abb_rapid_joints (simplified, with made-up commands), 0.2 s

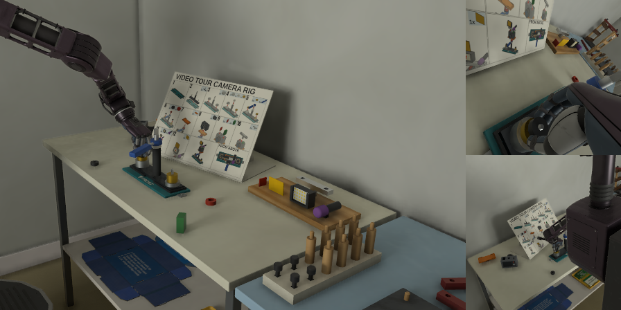R joints 66 25 -112 67 -135 74 -48, 534 -217 64, 0 0 -100, 41 -91 0, 21, tips 13 22 104, 20 55 105, 5 56 104, -9 36 47, -18 35 43. Torso joints 764. Base. Camera -222 -1622 636, 59 73 -34, 79 -62 3
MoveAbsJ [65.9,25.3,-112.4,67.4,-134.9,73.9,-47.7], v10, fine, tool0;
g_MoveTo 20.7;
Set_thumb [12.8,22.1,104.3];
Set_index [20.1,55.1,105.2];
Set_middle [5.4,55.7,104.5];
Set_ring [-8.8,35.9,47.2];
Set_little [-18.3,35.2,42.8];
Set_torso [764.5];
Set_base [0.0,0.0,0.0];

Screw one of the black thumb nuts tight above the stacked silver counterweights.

MoveAbsJ [66.7,21.3,-114.1,60.4,-126.4,76.3,-42.5], v150, fine, tool0;
g_MoveTo 5.9;
Set_thumb [14.8,37.1,100.3];
Set_index [18.8,48.0,103.1];
Set_middle [5.3,50.8,102.6];
Set_ring [-8.2,35.6,46.7];
Set_little [-18.0,35.2,42.7];
Set_base [0.0,0.1,0.0];
